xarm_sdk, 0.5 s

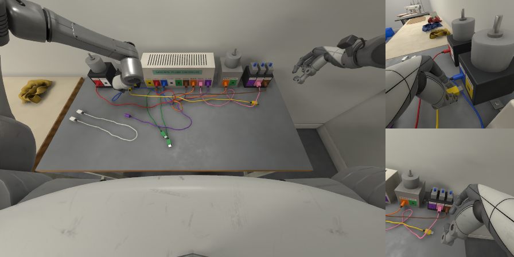R 530 -392 1048, 9 33 -94, 96 -26 0, 13, tips 16 30 122, 18 71 123, 7 47 80, -11 44 71. L 652 349 868, 42 2 -91, 5 -100 0, 3, tips 16 -37 135, 17 -64 136, 7 -49 67, -11 -46 60. Base. Head 0 62. Camera 119 -1 1391, 47 0 -88, 0 -100 0
right.set_servo_cartesian([529.8, -392.5, 1048.0, 179.9, -20.2, 74.7])
right.set_gripper_position(107)
right.move_thumb(16.3, 30.2, 122.0)
right.move_index(17.7, 71.4, 123.4)
right.move_middle(7.0, 47.3, 79.7)
right.move_ring(-10.8, 43.6, 71.2)
left.set_servo_cartesian([651.5, 348.7, 868.3, 179.9, -25.1, 2.7])
left.set_gripper_position(28)
left.move_thumb(16.3, -36.8, 134.6)
left.move_index(16.7, -64.3, 136.5)
left.move_middle(7.0, -48.7, 67.5)
left.move_ring(-10.7, -46.3, 59.9)
base.move(0.0, 0.0, 0.0)
head.move(-0.1, 61.9)

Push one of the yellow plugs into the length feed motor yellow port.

right.set_servo_cartesian([530.0, -392.4, 1048.0, 179.9, -20.2, 74.7])
right.set_gripper_position(104)
right.move_thumb(16.0, 30.4, 122.0)
right.move_index(17.1, 71.4, 123.4)
right.move_middle(7.0, 47.4, 79.9)
right.move_ring(-10.8, 43.6, 70.6)
left.set_servo_cartesian([661.3, 346.6, 867.6, 180.0, -25.0, -2.6])
left.set_gripper_position(0)
left.move_thumb(19.2, -72.8, 118.6)
left.move_index(23.9, -27.7, 118.3)
left.move_middle(6.9, -48.8, 67.5)
left.move_ring(-10.8, -46.2, 59.9)
